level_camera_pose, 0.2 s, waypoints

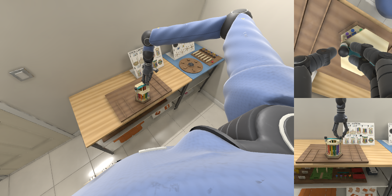R 8 671 649, 0 100 0, -50 0 -86, 25, tips 0 -25 177, 15 23 178, -15 23 178. Base. Head -20 55. Camera 886, 0 82 57, 100 0 0
R502668412500600500450500414025t500500500i500500500m500500500 B500500500 E500500

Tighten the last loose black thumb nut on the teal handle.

R502668412500600500488500401026t500501500 E501500
